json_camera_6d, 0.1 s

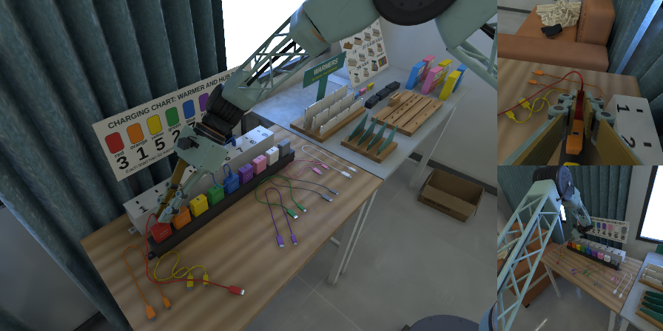R -231 130 785, -51 86 8, -70 -46 55, 11. Camera 744, -2 -75 -66
{"arm": {"position": [-0.231, 0.130, 0.785], "rotation": [-0.506, -0.224, -0.833, -0.696, -0.465, 0.547], "gripper": 0.011}}

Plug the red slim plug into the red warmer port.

{"arm": {"position": [-0.231, 0.133, 0.787], "rotation": [-0.516, -0.211, -0.830, -0.695, -0.463, 0.550], "gripper": 0.000}}
